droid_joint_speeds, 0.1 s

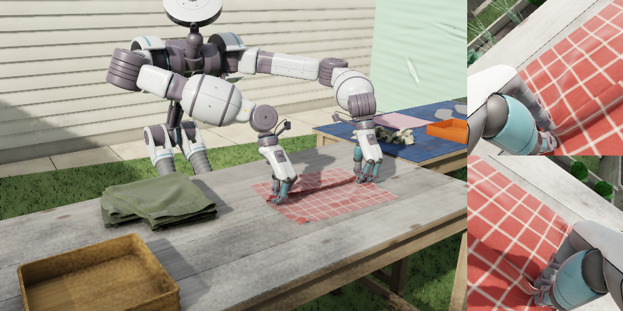R joints 130 28 -115 87 76 -59 68, 839 -65 821, -24 0 -97, 97 -4 -24, 0, tips 20 46 155, 30 63 155, 6 64 155. L joints 113 45 -89 80 75 -64 30, 873 266 822, -25 2 -97, -96 15 25, 0, tips 21 -45 155, 30 -65 155, 5 -63 156. Torso joints 368. Base. Camera 1803 -798 1383, -81 48 -33, 52 86 -2

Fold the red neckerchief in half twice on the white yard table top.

[-0.01, 0.00, 0.00, -0.01, 0.00, 0.00, -0.01, 1.00, 0.000, 0.000, 0.000, 0.000, 0.000, 0.000, 0.000, 0.000, 0.000, 0.00, -0.01, 0.00, -0.01, 0.00, 0.00, -0.01, 1.00, 0.010, -0.102, -0.060, 0.001, 0.073, -0.032, -0.001, 0.037, -0.022, 0.000, 0.000, 0.000, 0.00]
